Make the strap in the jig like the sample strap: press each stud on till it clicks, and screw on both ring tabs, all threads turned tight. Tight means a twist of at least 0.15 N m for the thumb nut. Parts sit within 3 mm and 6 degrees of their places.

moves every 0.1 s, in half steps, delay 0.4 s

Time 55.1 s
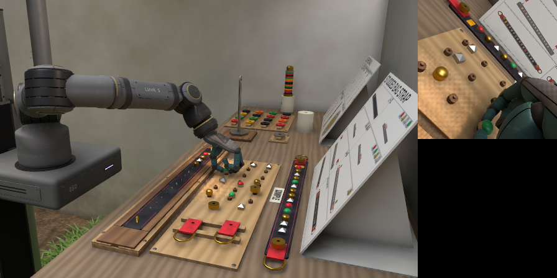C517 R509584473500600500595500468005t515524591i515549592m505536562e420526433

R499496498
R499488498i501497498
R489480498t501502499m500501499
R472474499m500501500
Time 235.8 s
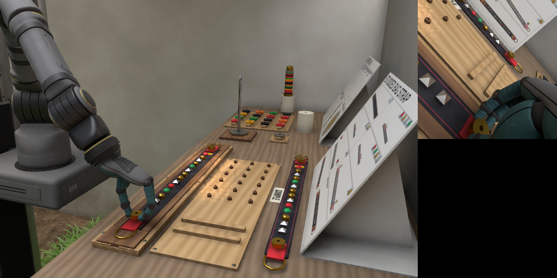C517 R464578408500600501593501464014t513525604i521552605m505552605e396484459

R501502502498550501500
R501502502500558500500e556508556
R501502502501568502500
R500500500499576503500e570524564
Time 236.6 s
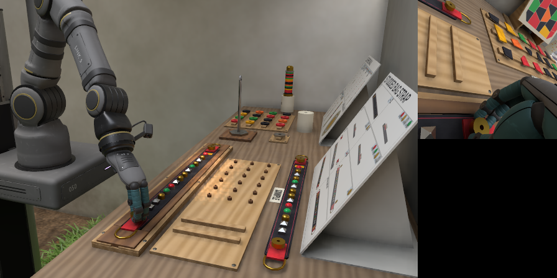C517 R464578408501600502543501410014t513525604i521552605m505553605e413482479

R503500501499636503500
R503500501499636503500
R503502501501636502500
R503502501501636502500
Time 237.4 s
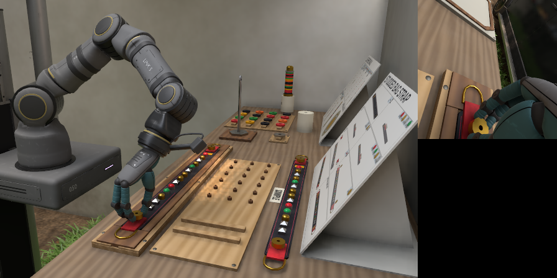C517 R464578408501600500419500442014t514525604i521552605m505552605e442504486

R500500500503538501500
hold
hold
Rt501520493i497487496m500492497
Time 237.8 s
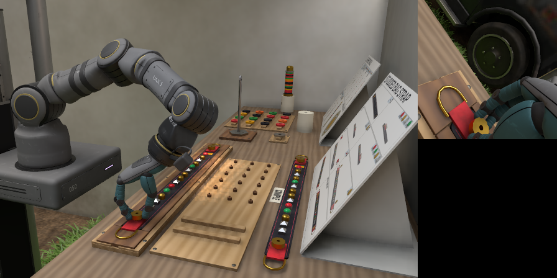C517 R464578408500600499401500516014t513525604i521552605m505552605e446517470

R500500500500498500500t501512497i498492498m500495499
R500498500500496500500t500502500i500499500m500499500
R500496500500478500500t500499500i501501500m500501500
R500496500500440500500t500499500i500502500
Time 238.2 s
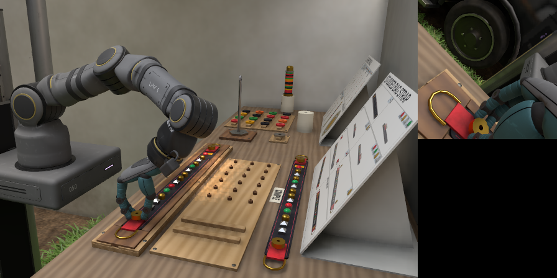C517 R464578408500600500405500532015t513525604i521552605m505552605e446520465

R500496500499400498500t500499499i500502499m500502499
R500496500500374500500t500498499i500502499m500503499
R500496500500364500500t500496500i500505500m500505500
R498496501499362503500t500497500m500504500
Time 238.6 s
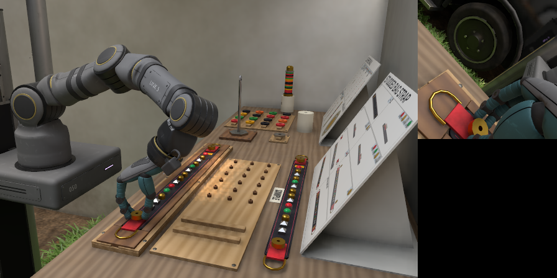C517 R464578408500600500403500526018t513523605i521554606m505553606e446519466

R499498503498362501500t500499500i499503500
R499498503500362500500i499500500
R501500502500362500500
R500500500500364500500
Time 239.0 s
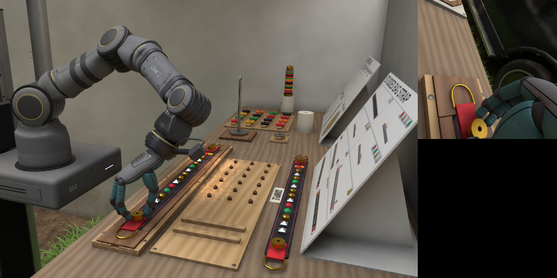C517 R464577407500600500410501457025t513520604i521557605m505557605e444509481

R500500500500370500500
R500500500499388498500
R500500500499404498500
R500500500499416498500
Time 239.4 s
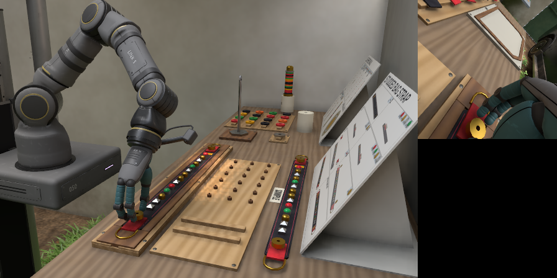C517 R464577407500600501469501405027t513520604i520559606m505559605e433494490

R499498498499428498500
R499496496499438498500e439488441
R499494498499446498500
R501496497502448499500
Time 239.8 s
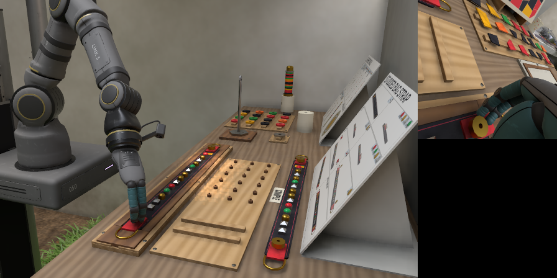C517 R464578408499600501533501406026t513520604i520558606m505559605e417484483

R501496497502450499500e455502450
R501496497502440499500
R502496499501424497500e461512444
R503496497501410497500
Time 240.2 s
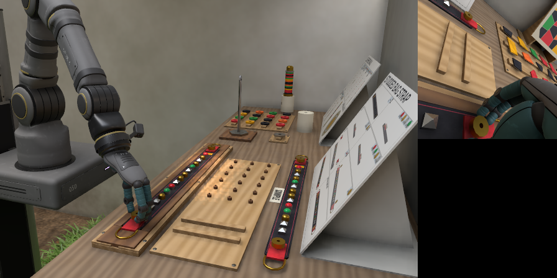C517 R463578408499600500565501424027t513520604i520558606m505559605e406481473

R504496499501394496500
R504498499501380497500
R501500497501368497500
R499500498502364499500
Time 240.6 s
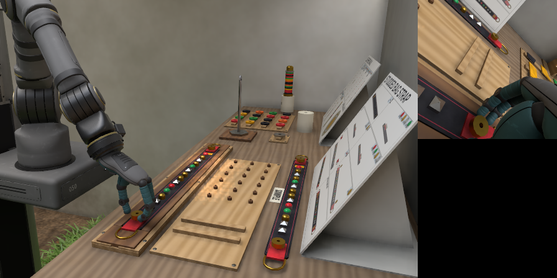C517 R463577408498600500588502453027t513520604i520559606m505559605e399482465

R499502498502364499500
R497504499501364502500
R499504498501364502500
R499504498501364502500
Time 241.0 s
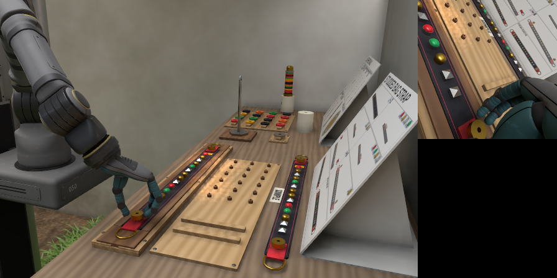C517 R464577408500600499598500522027t513520604i520559606m505559605e395488452

R500504500501364502500
R500504500499368503500
R500502500499400503500
hold
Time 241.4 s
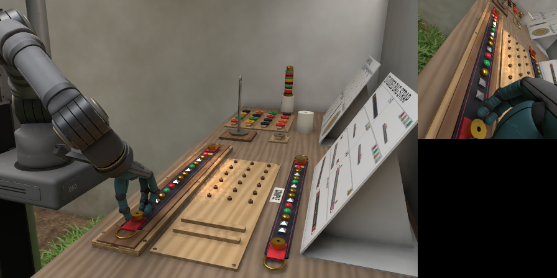C517 R464577407501600500552500585027t513520604i520558606m505559605e401502438

R500500500499480503500
hold
hold
R501500502t499501500i500497499m500499500
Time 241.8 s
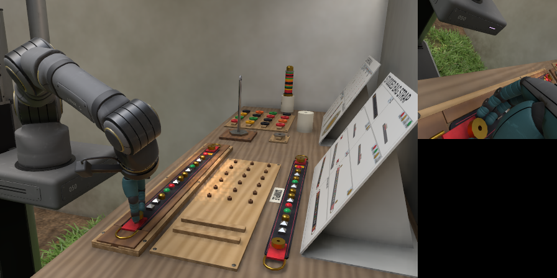C517 R464577407501600500485500599027t513520604i520558606m505559605e414515434

R501500502500502500500t499504500i500494499m500495500
R501500502500504500500i500495500
R500502500500508500500t500504500i500496500m500495500
R500500500500518500500t500501500i500501500m500495500
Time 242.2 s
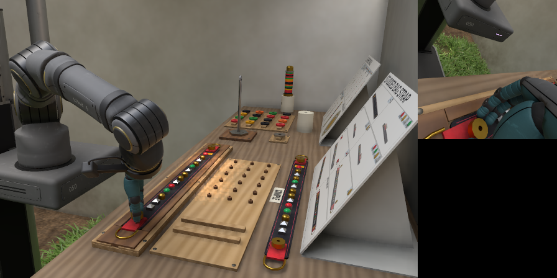C517 R464577407500600500481500598026t513520604i520558606m505559605e416516434

R500500500500536500500t500499500m500495500
R500500500500572500500t501503499i500498499m500499499
R499500498500606500500t501512497i499493498m500496497
R499500498500632500500t502519495i499490498m499493497
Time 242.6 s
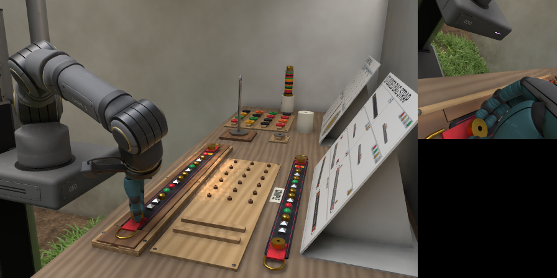C517 R464578408500600500484500599018t512523604i520554605m505554605e416516434

R498498501502642499500t503518495i499491498m499493497
R498498501502644499500i498490497m500493497
R498498501502644499500t504517494
R498498501500646500500
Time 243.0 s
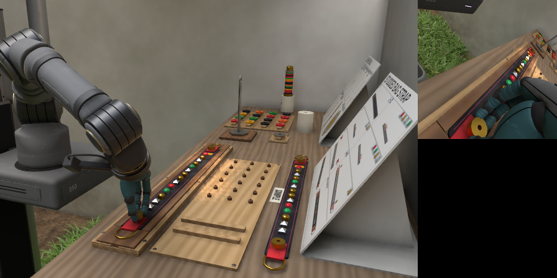C517 R464578407500600500527500596016t512524604i520553605m505552604e409510434

R499500503500646500500t505518494
R499500503500646500500
R497500503500640500500
R498500505500614500500
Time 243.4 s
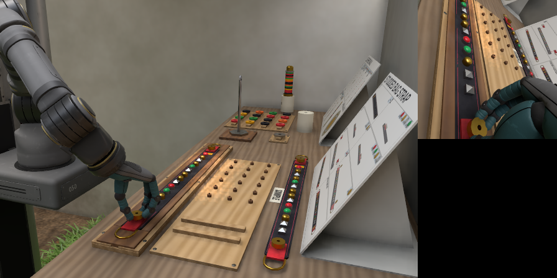C517 R464578407500600500589500545015t511524604i520553605m506551604e397496443

R499500504500584500500
R501500504500562500500
R501500504500554500500
R501500504498552501500
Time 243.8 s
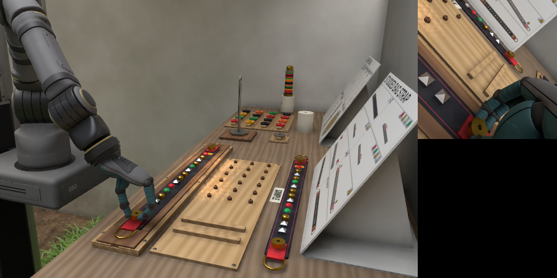C517 R464578407499600501593501463015t511525604i520553605m506551604e396484459

R503500503498552501500e547500553
R503500503500552500500t506517494i499489496
R503500503500554500500
R503500503498556501500e554512555
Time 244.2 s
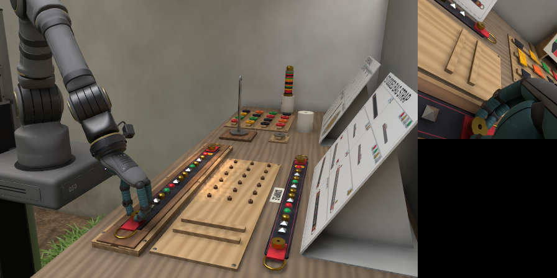C517 R464578407500600501572501430015t511525604i520553605m506552604e403482468

R503498503498556501500
R505500502499568503500
R505500502499594503500
R505498502499620503500
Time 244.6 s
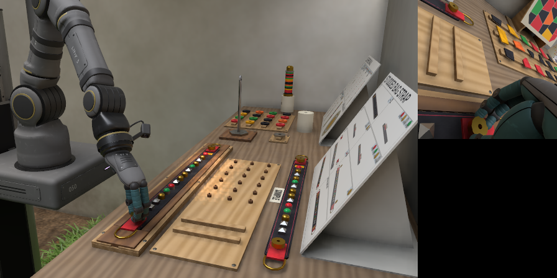C517 R463578407500600501547501412014t511526604i521553605m506552604e411482477

R505498502496636501500
R504498501498642501500
R504500501498644501500
R504502501501644502500
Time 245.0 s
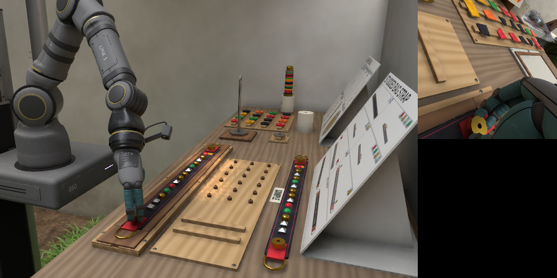C517 R463578408500600502504502400014t512526604i521554605m506551604e421486485

R504502501501644502500
R504502501501644502500
R502502499501644502500
R502502499503626501500
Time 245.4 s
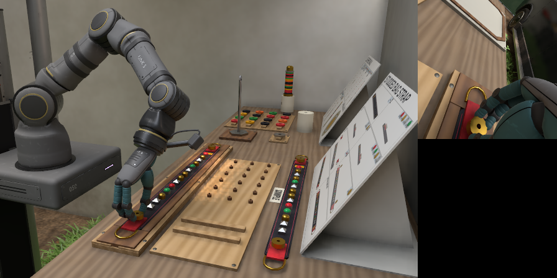C517 R464577408501600500429501430014t513525604i521553605m506551604e438499489

R499500498503582501500t505517494i497488496m499494498
hold
hold
hold
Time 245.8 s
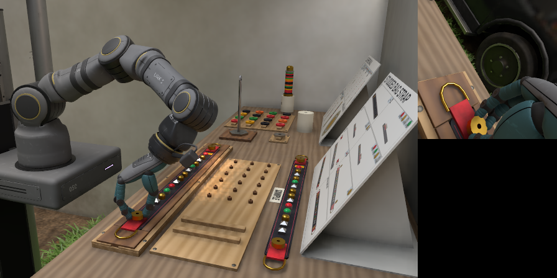C517 R464578408500600499400500507014t513525604i521553605m506551604e446514475

hold
Rt503511497i499492498m500497499
R499498498500490500500t500502500i500499500m500499500
R499496498500452500500t500499500i500501500m500501500
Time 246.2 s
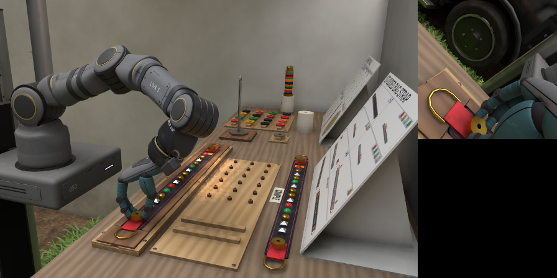C517 R464578408500600500405500532014t514525604i520554605m505550604e446519466

R500496500500410500500t500499500i500502500m500502500
R500496500500378500500t500498500i500502500
R500496500500366500500t500498500i500502500m500502500
R500496500500364500500t500498500i500502500m500502500
R501498502498362501500i500501499m500502499
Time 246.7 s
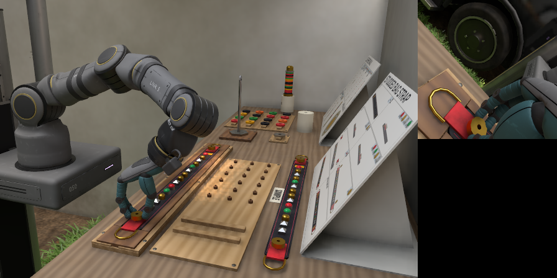C517 R464578408500600500403500525017t513523604i520555605m505552605e446518467

R499500503498362501500
R499500503498362501500m500502500
R498500501500364500500i500500501
R500500500500368500500t500499500m500502501
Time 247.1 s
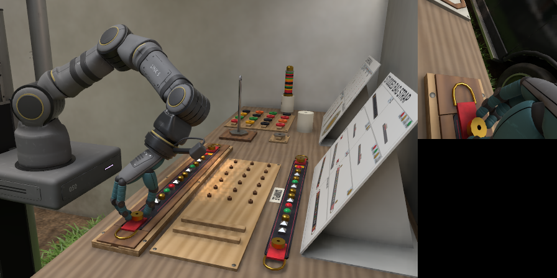C517 R464577407501600501412501453022t513522604i520557605m505555605e443506483

R500502500500382500500i500500501
R501500502500400500500
R500500500499414498500i500501500m501501500
R499498498501426497500e428476434
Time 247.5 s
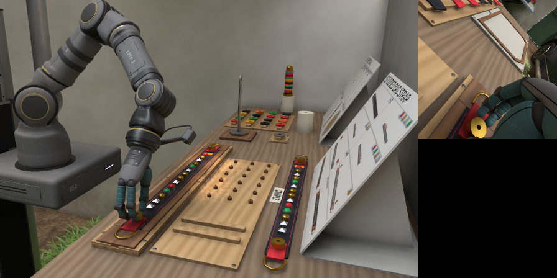C517 R464577408500600500473500404024t513521604i520558605m505557605e430492490

R499496498499436498500
R501496497499444498500
R501496497500448500500
R501496497500450500500e453502451
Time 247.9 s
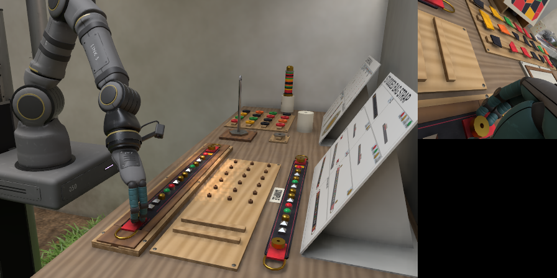C517 R464578408499600501536501407025t513520604i520558606m505558605e415483481

R502496499502446499500e460504455
R502498499502430499500
R501498497501416497500
R503498497501400497500
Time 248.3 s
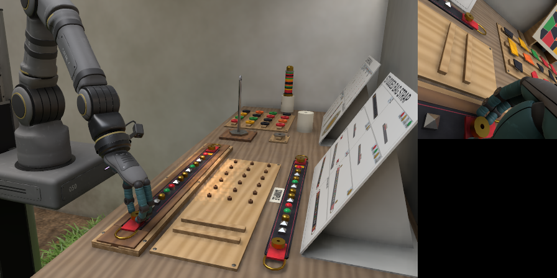C517 R464578408499600500566501425026t513520604i520559606m506559605e405481472

R504496499501384497500
R502498499501372497500
R499500498501366497500
R497502497502364499500
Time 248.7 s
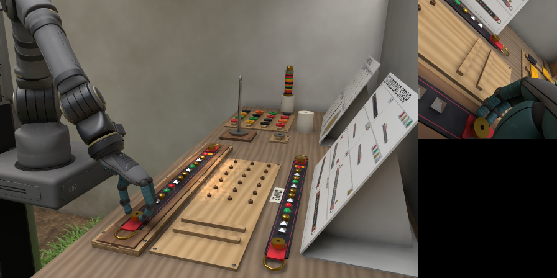C517 R464578408498600500589501455026t513520604i520559606m506559605e398483463

R497504499500364500500
R497506499501364502500
R500506500499364503500
R500506500499364503500
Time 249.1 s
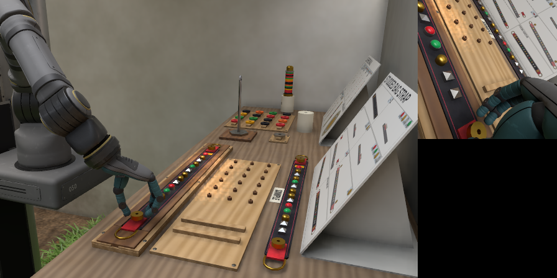C517 R464577408500600500597500523026t513520604i520559606m506559605e395490449

R500504500499364503500
R498504501499384503500
R500502500499426504500
R500502500499466504500
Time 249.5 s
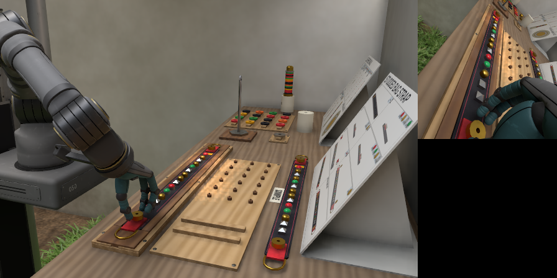C517 R464577408501600500551499586026t513520604i520559606m506559605e402504436

hold
hold
hold
hold
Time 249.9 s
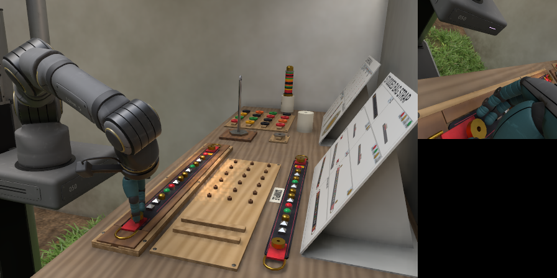C517 R464577408501600501485500599026t513520604i520559606m506559605e414516434

Rt500501500i500496499m500498500
R500500500500502500500t500504500i500494499m500495500
R500500500500504500500i500495500
R499500498500508500500t500504500i500496500m500495500
R500500500500518500500t500499500i500496500m500495500
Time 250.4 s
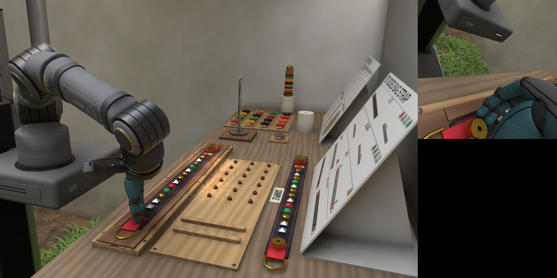C517 R464578407500600500481500598026t513520604i520559606m506559605e416517434

R500500500500536500500i499500500m500497500
R500500500500572500500t500507498i499497499m499497498
R499498498500606500500t501515496i499494498m499495497
R499498498500632500500t502520494i499491497m499492496
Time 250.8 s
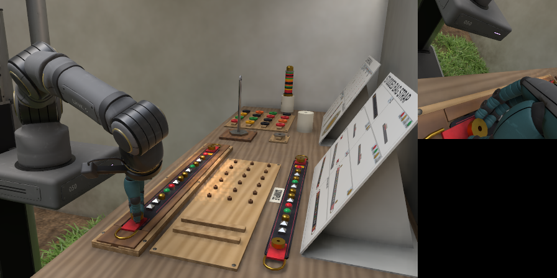C517 R464578407500600500483499599018t513523604i520553605m506553605e416517434

R500498500500642500500t502518495
R500498500500644500500i498490497m500491497
R498498501499646498500
R498498501499646498500i498491497
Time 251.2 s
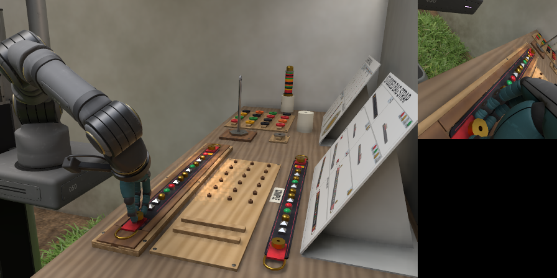C517 R464578407500600500527500596016t512524604i520552605m505552605e409511434

R498498501500646500500t503518494
R498500501500644500500
R498500501500638500500
R498500501500614500500
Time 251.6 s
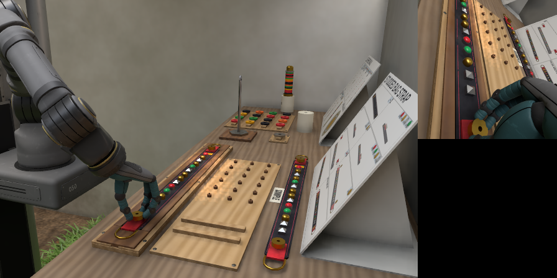C517 R464578407500600500590500544015t512524604i520551605m505552605e397496442

R498498501500586500500
R500498500498564501500
R500498500498554501500
R501500502498552501500
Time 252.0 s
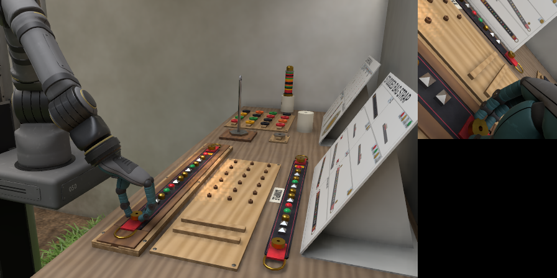C517 R464578407499600501593501463015t512524604i520552605m505552605e396485458

R501500502500552500500e547500553
R501500502500552500500
R500500500500554500500e551510554
R501498502499556503500
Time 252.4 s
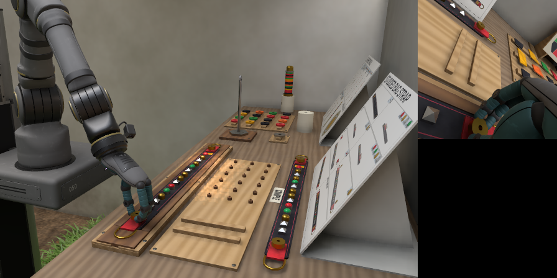C517 R464578407500600501571501430015t513525604i520552605m505552605e403482468

R502498499499556503500e555518553
R502498499499570503500
R502500499499596503500
R502498499499622503500e599564558
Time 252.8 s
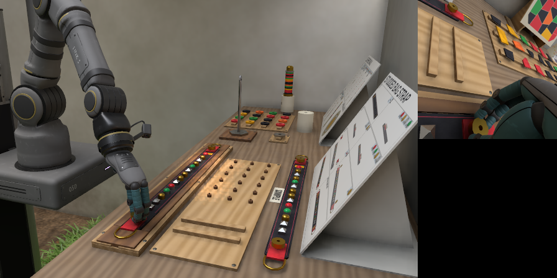C517 R464578408501600501546501411015t513525604i520552605m505552605e411482477

R503498501497638503500
R503498501497642503500
R503500501499644503500
R503500501501644502500
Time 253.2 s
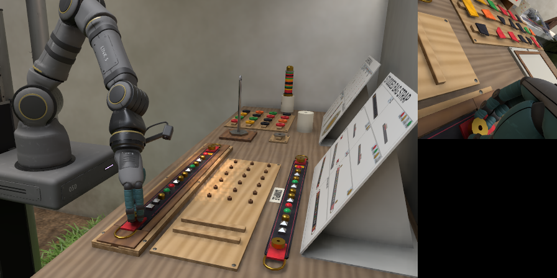C517 R464578407501600502502502400015t513525604i520552605m505552605e422486486

R503502501503644501500
R503502501503644501500
R503502501503642501500
R501502502503620501500
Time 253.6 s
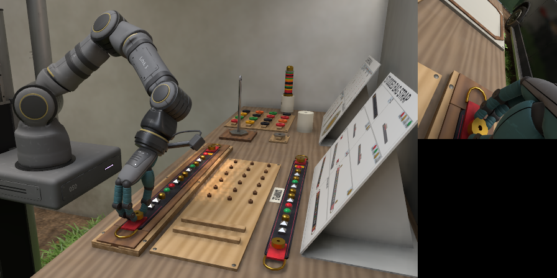C517 R464577407501600500427500431015t513525604i520552605m505552605e439500489

R500502500503576501500
hold
R500500500502510499500
hold
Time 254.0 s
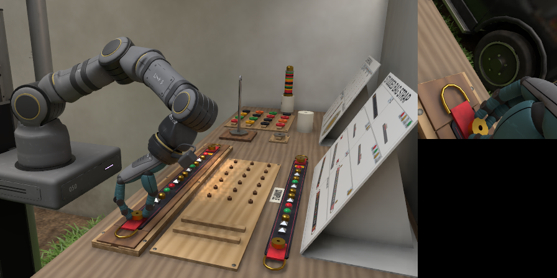C517 R464578407500600499400500509015t513525604i520552605m505552605e447515474

hold
R500498500502498499500t501509498i499494499m500495498
R500496500500488500500t500501500i500499500m500499500
R500496500500452500500t500499500i500501500m500501500
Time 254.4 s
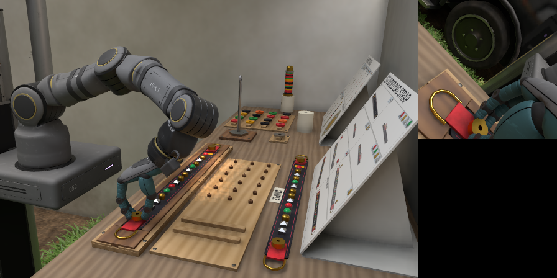C517 R464578408500600500405500532015t513525604i520552605m505552605e446520466

R500496500500410500500t500499500i500502500m500502500
R500496500500380500500t500498500i500502500m500502500
R500496500500366500500t500498500i500502500m500502500
R500496500500364500500t500497499i500503499m500503499
R498498501498362501500t500499499
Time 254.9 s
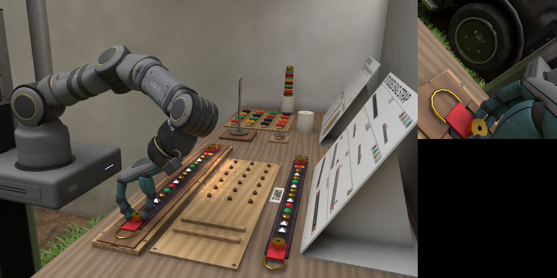C517 R464578407500600500403500524018t513523604i521554606m506553606e446519467

R498498501498362501500t500499500
R498500501498362501500m500502500
R500500500500364500500i499501500
R500502500500366500500
